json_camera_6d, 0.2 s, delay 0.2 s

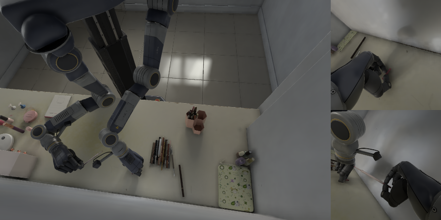R -347 244 718, 64 67 37, 41 11 -91, 0, tips 18 38 106, 19 52 108, 7 46 63, -10 43 56, -22 42 51. L -150 289 812, -1 53 85, -80 -52 31, 0, tips 17 -35 106, 19 -55 107, 6 -43 74, -10 -40 66, -22 -39 60. Camera 841, -5 -45 -89
{"right": {"position": [-0.347, 0.244, 0.718], "rotation": [0.652, -0.730, 0.204, 0.410, 0.113, -0.905], "gripper": 0.000, "thumb": [0.018, 0.038, 0.106], "index": [0.019, 0.052, 0.108], "middle": [0.007, 0.046, 0.063], "ring": [-0.010, 0.043, 0.056], "little": [-0.022, 0.042, 0.051]}, "left": {"position": [-0.150, 0.289, 0.812], "rotation": [-0.605, 0.672, -0.427, -0.796, -0.517, 0.315], "gripper": 0.000, "thumb": [0.017, -0.035, 0.106], "index": [0.019, -0.055, 0.107], "middle": [0.006, -0.043, 0.074], "ring": [-0.010, -0.040, 0.066], "little": [-0.022, -0.039, 0.060]}}

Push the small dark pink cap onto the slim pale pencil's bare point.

{"right": {"position": [-0.347, 0.244, 0.718], "rotation": [0.652, -0.731, 0.204, 0.410, 0.113, -0.905], "gripper": 0.000, "thumb": [0.019, 0.048, 0.101], "index": [0.022, 0.040, 0.099], "middle": [0.007, 0.046, 0.062], "ring": [-0.010, 0.043, 0.056], "little": [-0.022, 0.042, 0.051]}, "left": {"position": [-0.149, 0.288, 0.815], "rotation": [-0.605, 0.674, -0.424, -0.796, -0.518, 0.312], "gripper": 0.000, "thumb": [0.017, -0.037, 0.105], "index": [0.019, -0.053, 0.107], "middle": [0.006, -0.043, 0.074], "ring": [-0.010, -0.040, 0.065], "little": [-0.021, -0.039, 0.059]}}
